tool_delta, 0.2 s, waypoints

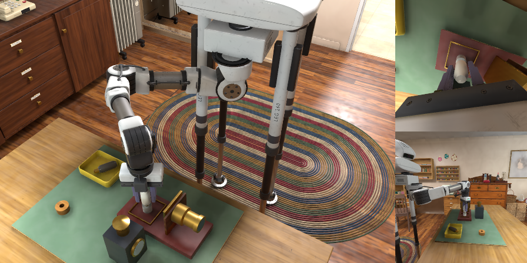R -149 853 665, 0 100 0, 100 0 -1, 34. Base. Camera 946, 0 67 74, 100 0 0

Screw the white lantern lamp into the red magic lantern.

R500500500500500507491 B500500500
